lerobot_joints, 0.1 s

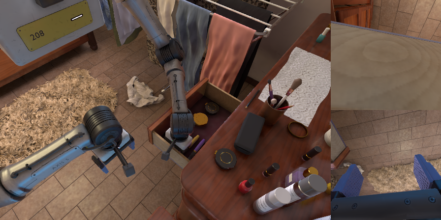R joints 48 33 -73 118 56 -99 77, 391 -103 198, 0 0 -100, 0 -100 0, 94. L joints 26 20 -52 83 36 -82 134, 460 113 14, 0 -9 -100, -100 -1 0, 22. Torso joints 374. Base. Camera 670 -190 782, -39 44 -81, 74 68 1
{"right_j1.pos": 48.5, "right_j2.pos": 33.0, "right_j3.pos": -72.9, "right_j4.pos": 118.2, "right_j5.pos": 56.2, "right_j6.pos": -98.8, "right_j7.pos": 77.2, "right_grip.pos": 100, "left_j1.pos": 26.2, "left_j2.pos": 20.0, "left_j3.pos": -51.8, "left_j4.pos": 83.0, "left_j5.pos": 36.1, "left_j6.pos": -82.5, "left_j7.pos": 134.3, "left_grip.pos": 24, "t1.pos": 373.6, "forward.pos": 0.0, "left.pos": 0.0, "turn_left.pos": 0.0}

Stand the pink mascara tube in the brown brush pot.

{"right_j1.pos": 48.5, "right_j2.pos": 33.0, "right_j3.pos": -72.9, "right_j4.pos": 118.2, "right_j5.pos": 56.2, "right_j6.pos": -98.8, "right_j7.pos": 77.2, "right_grip.pos": 100, "left_j1.pos": 26.2, "left_j2.pos": 20.0, "left_j3.pos": -51.8, "left_j4.pos": 83.1, "left_j5.pos": 36.1, "left_j6.pos": -82.5, "left_j7.pos": 134.3, "left_grip.pos": 17, "t1.pos": 373.6, "forward.pos": 0.0, "left.pos": 0.0, "turn_left.pos": 0.0}
